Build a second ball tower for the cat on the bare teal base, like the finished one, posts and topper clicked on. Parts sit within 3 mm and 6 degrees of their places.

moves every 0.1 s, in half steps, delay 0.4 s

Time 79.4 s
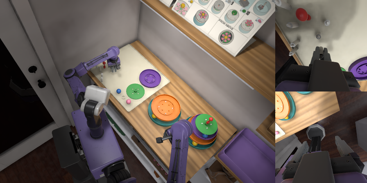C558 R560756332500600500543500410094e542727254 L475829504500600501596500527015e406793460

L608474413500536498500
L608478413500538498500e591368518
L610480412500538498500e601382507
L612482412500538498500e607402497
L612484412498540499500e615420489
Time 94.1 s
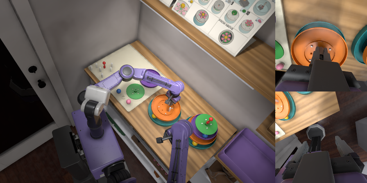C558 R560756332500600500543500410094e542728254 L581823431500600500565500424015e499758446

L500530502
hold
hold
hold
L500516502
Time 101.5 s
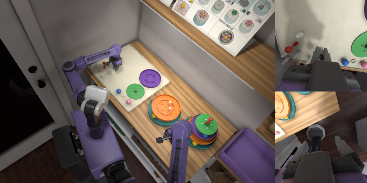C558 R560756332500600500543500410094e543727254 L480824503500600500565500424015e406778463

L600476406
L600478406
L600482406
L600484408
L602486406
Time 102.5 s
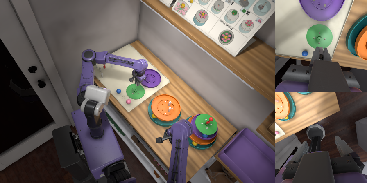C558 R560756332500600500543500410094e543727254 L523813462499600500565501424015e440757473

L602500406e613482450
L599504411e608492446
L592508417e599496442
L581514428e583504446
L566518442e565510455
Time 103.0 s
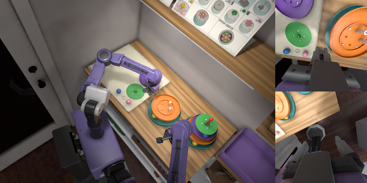C558 R560756332500600500543500410094e542727254 L547811439499600500566501424015e471748464

L547522459
L533526475
L517528487
L507528496
L502520500
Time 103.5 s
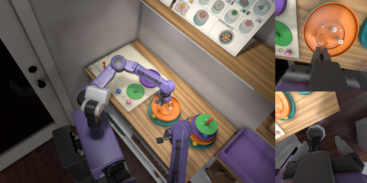C558 R560756332500600500543500410094e542727254 L564813423499600500566501424015e487748455

L500512502
hold
L500502500
hold
hold
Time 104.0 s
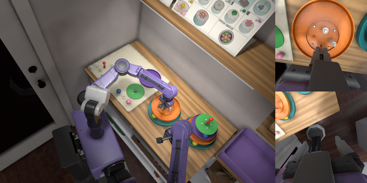C558 R560756332500600500543500410094e543727254 L568819420500600500565500424015e492751452

L498508500
L498516500
L498520500
L500518500
L500518500
L500518500
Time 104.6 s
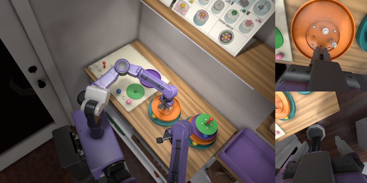C558 R560756332500600500543500410094e543727254 L568820420500600500566500424015e492751452

L500520500
L500520500e501516504
L500526500
L500530500
L500530502
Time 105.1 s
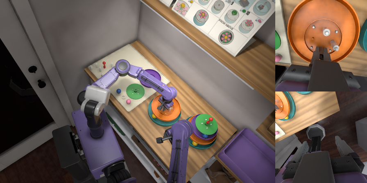C558 R560756332500600500543500410094e543727254 L568824420500600500566500424015e492753452

hold
hold
hold
L500516502
L500502502500500500513
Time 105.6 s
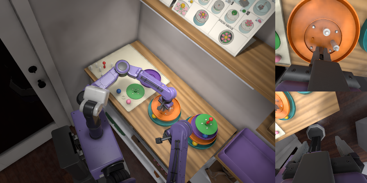C558 R559756331500600500544500410094e543727254 L568825420500600500566500424015e492754452

L500500502
L500500500500500500500
hold
L498492499
L500476500
L500458502
L499442502e492478500
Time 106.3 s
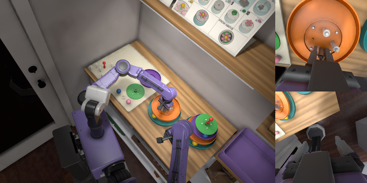C558 R560756332500600500543500410094e542728254 L568825420500600500566500424028e492754452

L491436504
L468440519
L443446537500500500503
L417458556e415482555
L398470569e397494564
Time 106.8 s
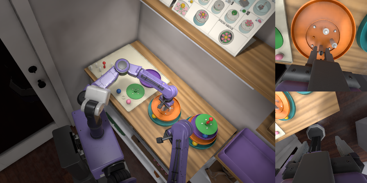C558 R560756332500600500543500410094e542727254 L568819420500600500566500424028e491750452

L387482574e386502562
L382490578e378510556
L381496576e374520549
L381500576e372532541
L382504578e372542531
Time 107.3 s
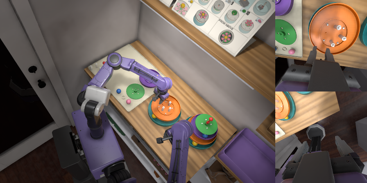C558 R560756332500600500543500410094e543727254 L553807430501600500566499425031e472746463

L382506578e371552521
L382508578
L383510575
L383514575
L383516575
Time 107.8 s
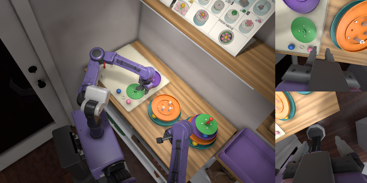C558 R560756332500600500543500410094e543727254 L530806445501600500566499425031e449751471

L382518578
L382520578
L384522577
L384524577
L383528575
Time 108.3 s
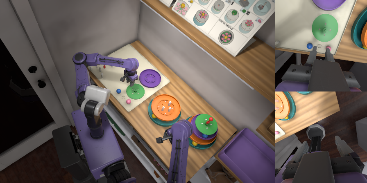C558 R560756332500600500543500410094e543727254 L504808462501600500565499424031e421766470

L383530575
L387534574e446542442
L390536571e453534444
L401538565e465528453
L415536555e474522461
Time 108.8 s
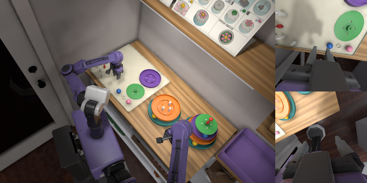C558 R560756332500600500543500410094e543727254 L476814480501600500565499424031e399788456

L436536541e482516471
L454536530
L473536517
L488532509
L496522501
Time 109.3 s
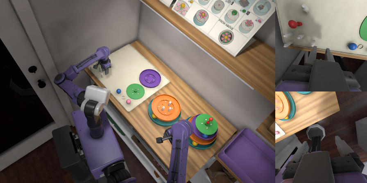C558 R560756332500600500543500410094e543727254 L457820493501600499565499424031e392794447

hold
hold
hold
L500516502
L500534502
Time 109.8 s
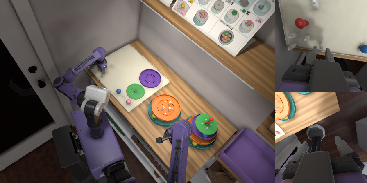C558 R560756332500600500543500410094e543727254 L450828497500600500565500424031e390797444

L500550502e509534487
L500554500e510538483
L500548500e509534485
L500536498e507524488
L500520498
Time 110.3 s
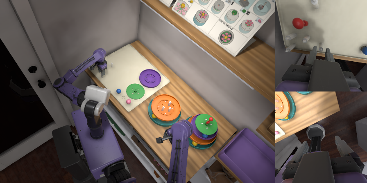C558 R560756332500600500543500410094e543727254 L450832497500600500565500424031e391799443

hold
hold
L500500500500500500469
hold
hold
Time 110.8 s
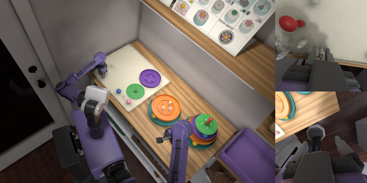C558 R560756332500600500543500410094e543727254 L450840497500600500566500424031e392805440

hold
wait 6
L500490500
L502480500
L505466497
L515458492
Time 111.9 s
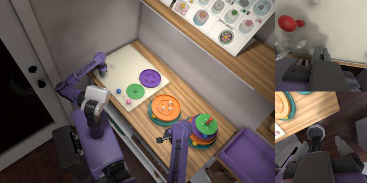C558 R560756332500600500543500410094e543727254 L450840497500600500566500424015e392805440

L540450477e501464529
L567448464e508456541
L592452450e519452551
L605456442e529444559
L612462436e541442564
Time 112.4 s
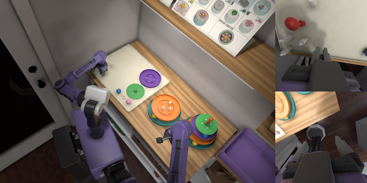C558 R560756332500600500543500410094e543727254 L453833496500600500566500425015e391800443

L614466436e554440567
L616470435
L616470435
L618472435
L618474435
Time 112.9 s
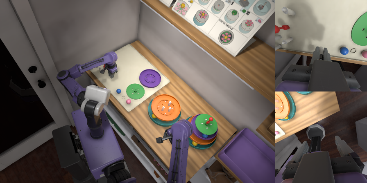C558 R560756332500600500543500410094e543727254 L473824485500600500566500424015e396791453

L619476434
L619478434
L619480434
L618482437
L620482436
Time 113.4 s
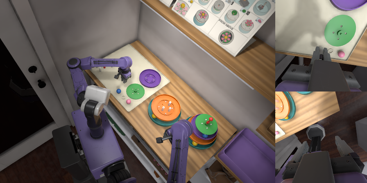C558 R560756332500600500543500410094e543727254 L498818471499600500566501424015e413774467

L620484436
L622486436e628448477
L619488434e626464470
L621490434e624476462
L619492434e621482455
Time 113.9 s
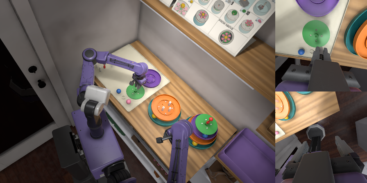C558 R560756332500600500543500410094e543727254 L524814457499600500566501425015e439755472

L615498440e615488448
L607502444e604498447
L593508451e588504449
L576512460e572512457
L553518474
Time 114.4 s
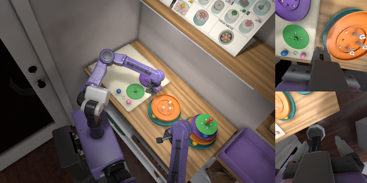C558 R560756332500600500543500410094e542727254 L550812442499600500566501425015e468746465

L535524485
L519526495
L510526499
L502520500
L500514500
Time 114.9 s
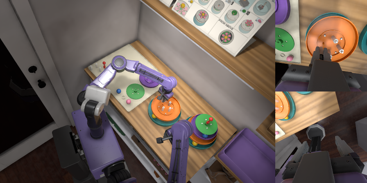C558 R560756332500600500543500410094e543727254 L567815432499600500566500425015e487747455

hold
hold
hold
L500506500
L500514500
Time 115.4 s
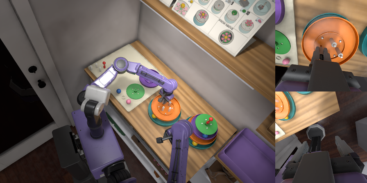C558 R560756332500600500543500410094e543727254 L569820432500600500566500425015e489749453

L500520500
L498520500
L498518500
L498518500
L500520500
L500520500e503518503
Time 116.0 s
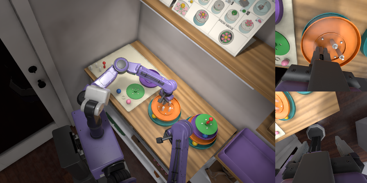C558 R560756332500600500543500410094e543727254 L569822432500600500566500425015e489750453

L500526500e503518503
L500530502
L500532502
hold
hold
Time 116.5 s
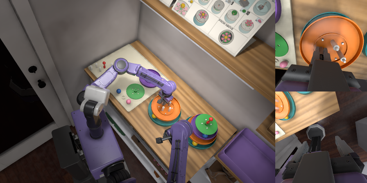C558 R559756332500600500543500410094e543727254 L569825432501600500566500425015e490751454

L500530502
hold
L500528502
L500516502
L500502502500500502513
L500500502
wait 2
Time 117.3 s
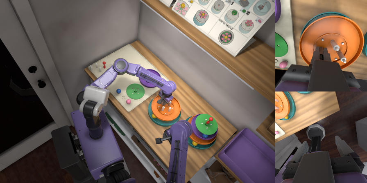C558 R559756331500600500543500410094e543727254 L569825432501600500566500425015e490752454

L498492499
L500478498
L500460500
L498442500e490480501
L488434501
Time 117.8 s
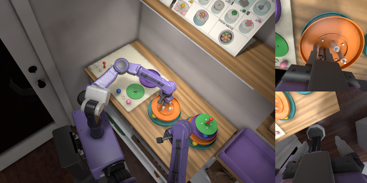C558 R560756332500600500543500410094e543727254 L569825432500600500566500425028e490751454

L464440505
L438454508
L406476514
L384494515498500500526e400490554
L372512516e391506557
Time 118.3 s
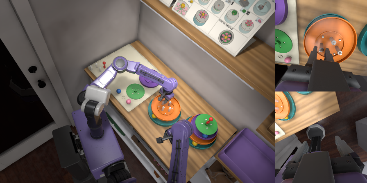C558 R560756332500600500543500410094e543727254 L568815432500600500566500425028e488748454

L368522517e388518553
L370532517e388526545
L372538516e386532537
L376544515e388548531
L382548514
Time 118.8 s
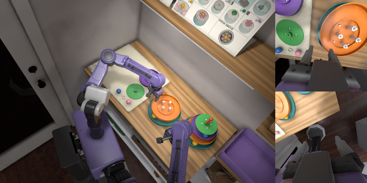C558 R560756332500600500543500410094e543727254 L543812435501600500566499425054e465744465

L394550513
L410552511
L432548509
L452546504
L474540503
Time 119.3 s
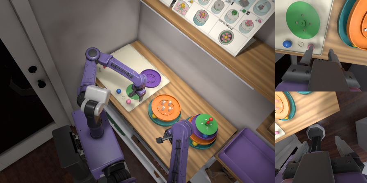C558 R560756332500600500543500410094e543727254 L519820438501600500566499425054e445752472

L488536501
L496522501
L498512500
hold
hold
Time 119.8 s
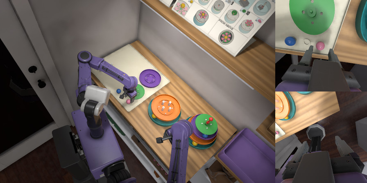C558 R560756332500600500543500410094e543727254 L507830440501600500566499424054e430762472

hold
L498512500
L498526500
L498538500
L498540500
L500534500
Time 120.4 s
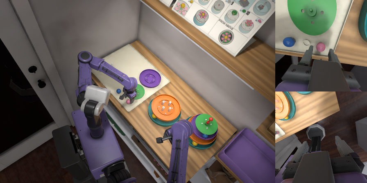C558 R560756332500600500543500410094e543727254 L506832440500600500566500425054e430763472

L500526500
L500514500
hold
hold
L500500500500500500478
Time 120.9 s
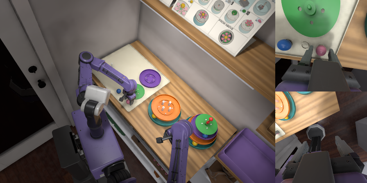C558 R560756332500600500543500410094e543727254 L506839440500600500566500425054e431764473

hold
hold
hold
hold
hold
